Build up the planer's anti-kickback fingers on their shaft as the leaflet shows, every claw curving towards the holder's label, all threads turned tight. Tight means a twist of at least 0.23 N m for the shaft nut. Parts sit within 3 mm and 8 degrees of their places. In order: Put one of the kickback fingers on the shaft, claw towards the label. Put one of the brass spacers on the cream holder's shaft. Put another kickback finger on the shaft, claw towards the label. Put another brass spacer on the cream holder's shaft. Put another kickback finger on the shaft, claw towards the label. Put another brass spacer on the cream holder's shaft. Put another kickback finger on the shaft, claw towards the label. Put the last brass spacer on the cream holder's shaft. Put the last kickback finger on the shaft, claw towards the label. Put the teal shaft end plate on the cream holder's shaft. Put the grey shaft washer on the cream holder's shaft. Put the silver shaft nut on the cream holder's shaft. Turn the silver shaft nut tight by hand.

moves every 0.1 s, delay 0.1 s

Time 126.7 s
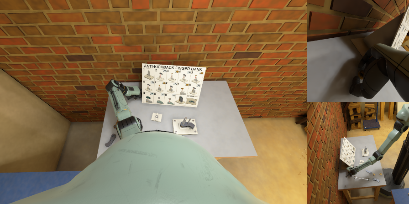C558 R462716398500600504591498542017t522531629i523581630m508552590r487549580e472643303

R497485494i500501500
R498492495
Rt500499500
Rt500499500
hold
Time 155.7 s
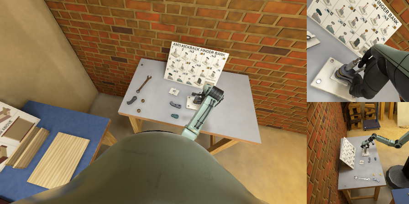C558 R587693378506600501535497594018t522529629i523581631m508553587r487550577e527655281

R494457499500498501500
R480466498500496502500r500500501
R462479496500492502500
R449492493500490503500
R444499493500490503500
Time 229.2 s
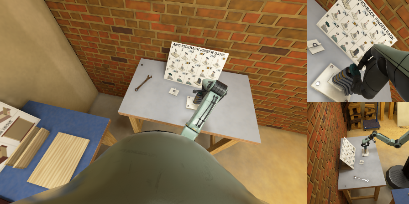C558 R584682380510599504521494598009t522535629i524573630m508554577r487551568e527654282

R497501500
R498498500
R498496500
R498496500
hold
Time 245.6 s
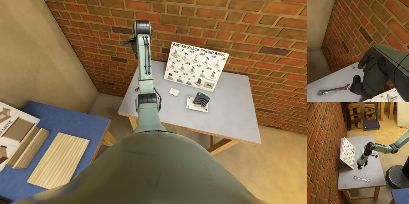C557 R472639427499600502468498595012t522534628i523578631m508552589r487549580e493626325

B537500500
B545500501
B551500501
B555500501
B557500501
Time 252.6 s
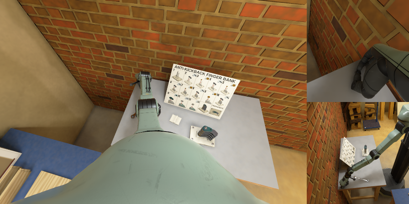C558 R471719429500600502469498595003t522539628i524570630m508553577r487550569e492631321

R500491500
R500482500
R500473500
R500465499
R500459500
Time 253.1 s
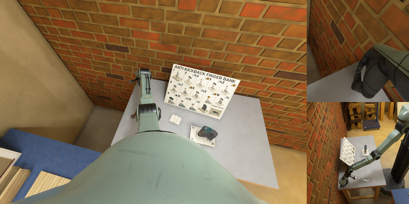C558 R471709429500600502469498595003t522540629i524570631m508554576r487551567e493635317

R500457500
R500456501
R500456501
R500455500
R500455500
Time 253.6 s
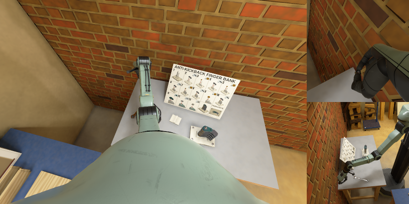C558 R471686429500600502470498595003t522540629i524570631m508554576r487551567e493637314

R500456501
R499455501
R499455501
R500455501
R500455501
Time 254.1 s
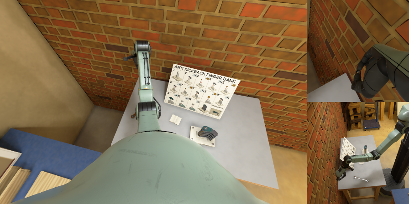C558 R471661429500600502470498595003t522540629i524570631m508554576r487551567e492633318

R500457500
R500461500
R500469501i501493496
R500479500
R500490500
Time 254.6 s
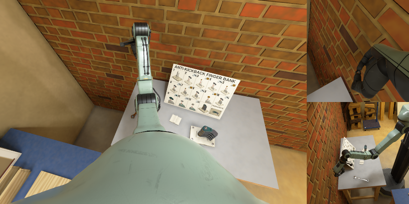C558 R471640429500600502470498595003t522540629i524570631m508554576r487551567e492625325

hold
hold
B498500500
B490500500
B479500500
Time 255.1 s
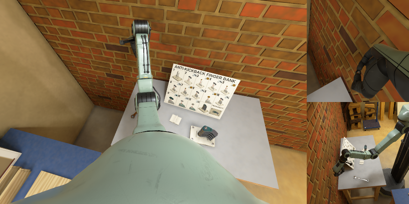C558 R471640428500600501469499595003t522539629i524570631m508554576r487551567e492625324

B468500500
B459500500
B451500500
B446500500
B444500500
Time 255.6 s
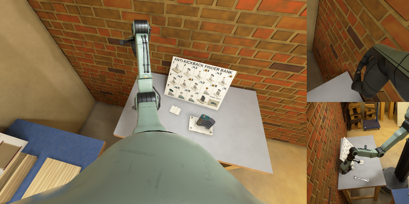C558 R471640429500600502469498595003t522539629i524570631m508554576r487551567e492625329

B443500499
R500499500 B444500499
B448500500
B454500500
B462500500
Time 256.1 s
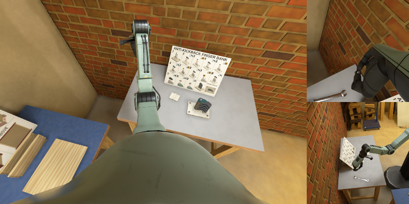C558 R471639429500600502469498595003t522539629i524570631m508554576r487551567e492625329

B471500500
B481500500
hold
hold
hold
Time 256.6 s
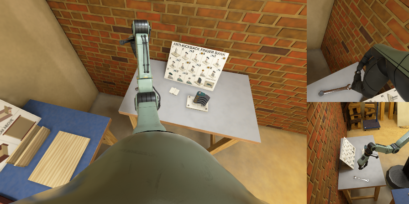C558 R471639429500600502469498595003t522539629i524570631m508554576r487551567e492625326

hold
hold
hold
R508502496500498500500
R517506493500496500500
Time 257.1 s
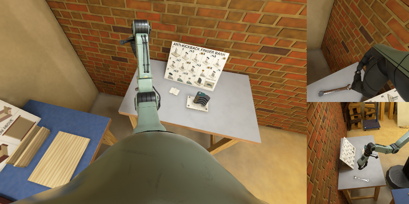C558 R472640428500600502468498595003t522539629i524570631m508554576r487551567e493625326

R529509489500494500500
R539510484499492500500
R546510480499491500500
R548512478499490500500
R549514478499490500500
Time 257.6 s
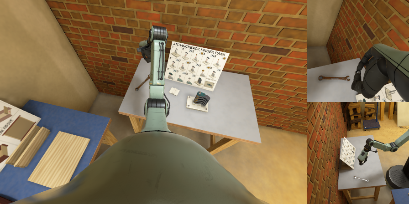C558 R490645420500600502456498590003t522539629i524570631m508554576r487551567e502631321

R550514479499489500500
R550514479499489500500
R550513478499490501500
R550513478499490500500
R550513479499489500500
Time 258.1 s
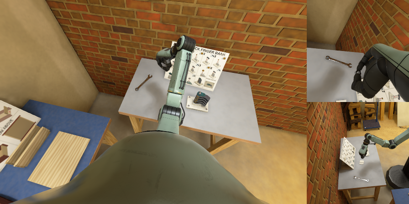C558 R518652408499600502439498579003t522539629i524570631m508554576r487551567e518636314

R549513479499489500500
R549513479499490500500
R549513478499490500500
R549513478499490499500
R549513479499489499500t502506498i502492495
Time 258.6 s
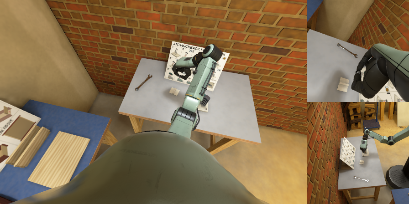C558 R545660396499600501424499565003t522539629i524570631m508554576r487551567e533635309

R549514479499489500500
R548516479500490500500
R546518480500490499500
R540521483499490499500
R531522486499492499500
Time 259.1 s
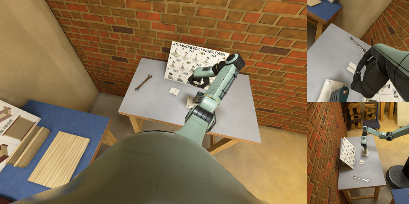C558 R573670384499600500412499547004t523539629i525570630m508554576r487551567e550626308

R519520492500494499500
R509516497
R502509499500499499500
R500503499
hold
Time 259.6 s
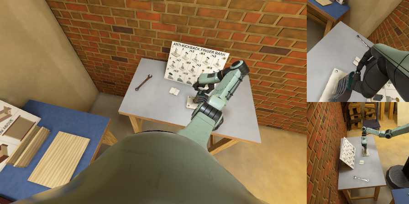C558 R578677381500600500409499541004t523539629i525570630m508554576r487551567e553623307

hold
R501503501
R501505502
R501505502
R500504501
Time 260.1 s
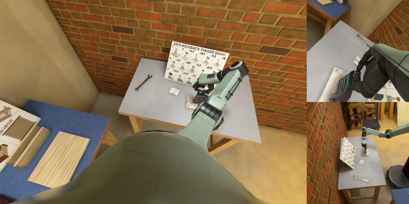C558 R579679382500600500409500542004t523539629i525570630m508554576r487551567e553622308

hold
R500501501
R500502501
R500503500
R500503499
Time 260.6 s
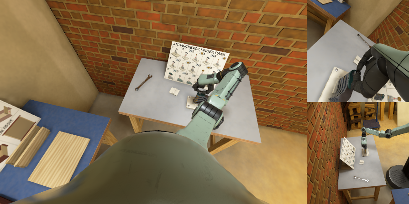C558 R579680382500600500409500542004t523539629i525570630m508554576r487551567e553622308

R500502499
hold
hold
hold
R500500500500505500500
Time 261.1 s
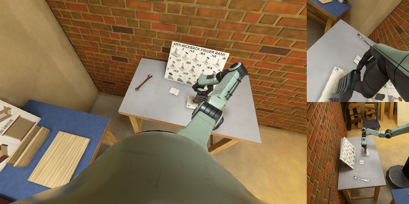C558 R579681382500600500409500542004t523539629i525570630m508554576r487551567e553622308

R500500500500513500500
R501500499500522500500
R501500499500528500500
R501500499500533500500
R501501498501537500500
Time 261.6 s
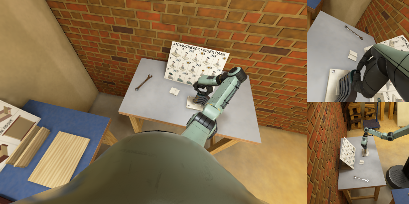C558 R579681382500600499435500576004t523539629i525570630m508554576r487551567e547636298

R501501498501540499500
R501501498500540500500
R500501498500539500500
R500501498500538500500
R500501498500537499500
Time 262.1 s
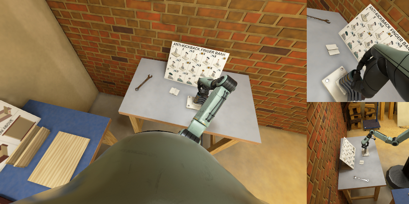C558 R579681381500600500497500600003t523540629i525570630m508554576r487551567e535648288

R500501498500536499500
R499501498500535499500
R499501498500535500500
R499501498500535500500
R499501498500535499500
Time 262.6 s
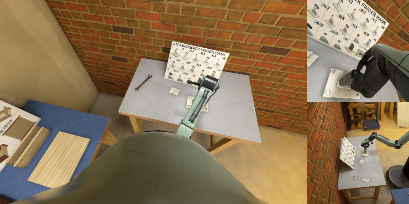C558 R579681381499600500566500575003t523540629i525570630m508554576r487551567e523654285

R499501498499535499500
R498501498499536500500
R498501499499538500500
R498501499499539499500t499506497
R498501499499540499500
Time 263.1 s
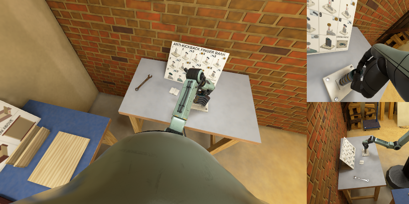C558 R579681380500600501597500522003t524540629i525570630m508554576r487551567e519651292

R498501499499540500500
R498501499499540500500
R498500499499539500500
R498500499499527500500
R499500500499511500500
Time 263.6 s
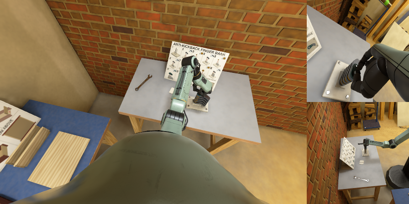C558 R578681380501600500586499449004t523539629i525570630m508554576r487551567e522637311

R499500499
hold
Ri501494497
Rt500503499i500497499
R499500500t500499500i499500500
Ri500501500
Rt500499500
R500500500501495500500t500499500i501501500
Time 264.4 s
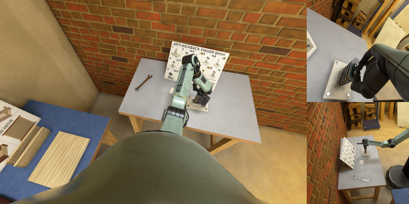C558 R578681380501600499585499447005t523538629i525571630m508554576r487551567e522636312

R500500500501491500500t500498500i500502500
R500500500500481500500t500497500i500503500
R501501500500469500500t500498500
R501500500500462500500
R501500500500460500500
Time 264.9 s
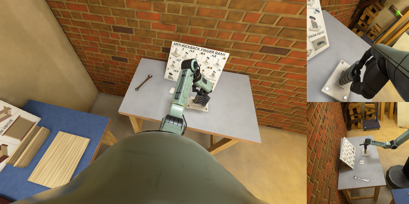C558 R579682380500600500598500481010t523536629i525575630m508554576r487551567e520643305

R501500500501461500500t500501500m500500501r500499501
R501500500501462500500i499501500m500499504r500499504
R501500501501463500500m500499506r500498506
R501500501501464500500t499500500m500499508r500499506
R501500501501464500500m500500507r500499507
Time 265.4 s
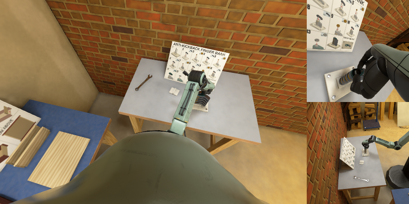C558 R579682380500600499582500557009t523536629i524576630m508553582r487549573e521653287

R501500501501465500500m499500506r500499506
R501500501501466501500m499500504
R500500501500466501500m500500503r500500502
R500500501500465501500r500500501
R500500501501465501500m500500501r500500501
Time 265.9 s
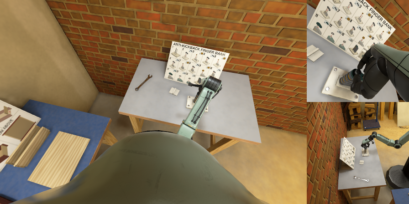C558 R579682381501600499536501593009t522536629i524576630m508552589r487548579e526653284

R500500501501464501500
R500500501500463501500
R500500501500462501500
R500499502500461501500
R500499502500461501500
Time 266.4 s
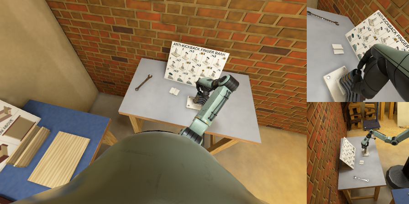C558 R579682381501600500467500595009t522536629i524576630m508552589r487548580e537647290

R500499501499463501500
R499499500499464501500
R499498501500473501500
R499499500500487501500
hold
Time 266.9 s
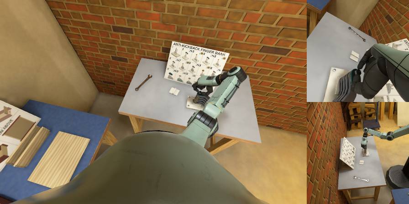C558 R579682382501600500419500559009t522536629i524576630m508552589r487548580e549631302

R500499500
hold
hold
hold
Rt500502500i500499500
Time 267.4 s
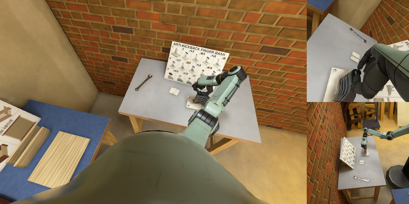C558 R579682382500600500419500558009t522536629i524576630m508552589r487548580e550629303

R500500500500502500500t500505500i500495500
R500500500500505500500
R500500499500509500500t500499500i500495500
R500500499500519500500i500499500
R500501500500530500500t501502498i501497498m500500499r500500499
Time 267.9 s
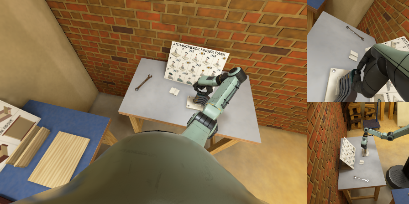C558 R579682382500600500426500567005t522538629i524572631m508552589r487548580e549632301

R500501499500536500500t501508496i501493496m500500496r500500496
R501500498500539500500t502510495i502491495
R501500498500539500500t501509496m500500496r500500496
R500500499500538499500t501509497i502490496m500500496r500500497
R499499499500537499500m500500496r500500497
